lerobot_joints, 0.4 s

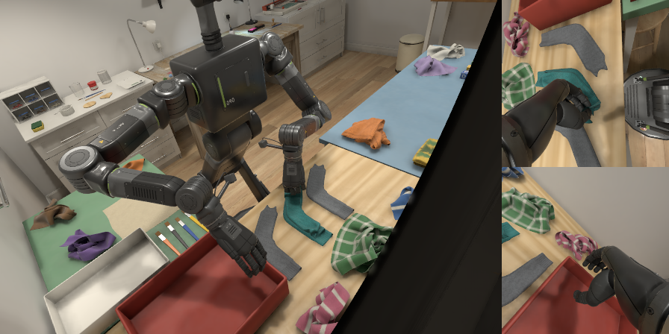R joints 75 78 -85 110 -116 48 -148, 461 -360 972, 0 0 -100, 98 17 0, 55, tips 15 12 124, 21 82 125, 4 82 125, -12 83 121, -28 85 110. L joints 32 13 -61 111 33 -98 14, 293 -12 847, -22 32 -92, -51 76 39, 0, tips 16 -43 122, 21 -59 124, 4 -54 124, -12 -53 122, -28 -55 109. Torso joints 357. Base. Camera 843 -561 1619, -63 44 -64, 68 72 -17
{"right_j1.pos": 74.5, "right_j2.pos": 77.6, "right_j3.pos": -85.0, "right_j4.pos": 110.4, "right_j5.pos": -115.6, "right_j6.pos": 48.0, "right_j7.pos": -148.4, "right_grip.pos": 58, "right_thumb_x.pos": 14.5, "right_thumb_y.pos": 11.7, "right_thumb_z.pos": 124.1, "right_index_x.pos": 21.0, "right_index_y.pos": 82.1, "right_index_z.pos": 125.2, "right_middle_x.pos": 3.9, "right_middle_y.pos": 82.2, "right_middle_z.pos": 125.1, "right_ring_x.pos": -12.4, "right_ring_y.pos": 82.7, "right_ring_z.pos": 121.5, "right_little_x.pos": -27.6, "right_little_y.pos": 85.0, "right_little_z.pos": 109.6, "left_j1.pos": 32.2, "left_j2.pos": 13.3, "left_j3.pos": -60.9, "left_j4.pos": 111.0, "left_j5.pos": 33.5, "left_j6.pos": -98.5, "left_j7.pos": 14.1, "left_grip.pos": 0, "left_thumb_x.pos": 16.0, "left_thumb_y.pos": -42.6, "left_thumb_z.pos": 121.8, "left_index_x.pos": 21.1, "left_index_y.pos": -58.6, "left_index_z.pos": 124.3, "left_middle_x.pos": 3.8, "left_middle_y.pos": -54.3, "left_middle_z.pos": 124.1, "left_ring_x.pos": -12.3, "left_ring_y.pos": -53.5, "left_ring_z.pos": 121.7, "left_little_x.pos": -27.5, "left_little_y.pos": -55.5, "left_little_z.pos": 109.1, "t1.pos": 357.0, "forward.pos": 0.0, "left.pos": 0.0, "turn_left.pos": 0.0}

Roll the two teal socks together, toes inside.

{"right_j1.pos": 74.6, "right_j2.pos": 77.5, "right_j3.pos": -85.0, "right_j4.pos": 110.4, "right_j5.pos": -115.7, "right_j6.pos": 48.1, "right_j7.pos": -148.3, "right_grip.pos": 58, "right_thumb_x.pos": 14.6, "right_thumb_y.pos": 11.5, "right_thumb_z.pos": 124.0, "right_index_x.pos": 21.0, "right_index_y.pos": 82.2, "right_index_z.pos": 125.2, "right_middle_x.pos": 3.9, "right_middle_y.pos": 82.4, "right_middle_z.pos": 125.1, "right_ring_x.pos": -12.4, "right_ring_y.pos": 82.4, "right_ring_z.pos": 121.5, "right_little_x.pos": -27.5, "right_little_y.pos": 85.0, "right_little_z.pos": 109.6, "left_j1.pos": 43.3, "left_j2.pos": 6.8, "left_j3.pos": -68.6, "left_j4.pos": 97.6, "left_j5.pos": 43.4, "left_j6.pos": -104.6, "left_j7.pos": 18.9, "left_grip.pos": 0, "left_thumb_x.pos": 16.6, "left_thumb_y.pos": -48.6, "left_thumb_z.pos": 119.9, "left_index_x.pos": 20.7, "left_index_y.pos": -55.3, "left_index_z.pos": 123.1, "left_middle_x.pos": 3.9, "left_middle_y.pos": -52.2, "left_middle_z.pos": 123.3, "left_ring_x.pos": -12.3, "left_ring_y.pos": -53.4, "left_ring_z.pos": 121.7, "left_little_x.pos": -27.5, "left_little_y.pos": -55.5, "left_little_z.pos": 109.1, "t1.pos": 357.1, "forward.pos": 0.2, "left.pos": -0.2, "turn_left.pos": 0.0}
